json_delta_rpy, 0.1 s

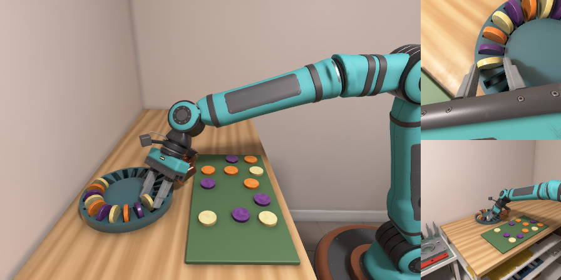R 880 37 49, 42 44 -79, 72 -69 0, 42. Base. Camera 757 515 455, -5 -89 -45, -100 5 1

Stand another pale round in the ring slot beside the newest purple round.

{"arm": {"position": {"x": 0.1, "y": -0.3, "z": -0.7}, "rotation": {"roll": 0.0, "pitch": 0.1, "yaw": 0.1}, "grip": 0.52}}
